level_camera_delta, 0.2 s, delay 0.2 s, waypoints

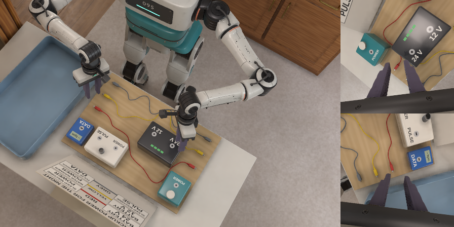R -219 1469 614, -7 98 -17, -82 -16 -55, 34. L 131 1462 406, -4 96 -29, -19 28 94, 34. Base. Camera 2467, 6 94 34, 100 -6 0

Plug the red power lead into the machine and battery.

R502528496519486513500 L520527484506525476500 B499500500
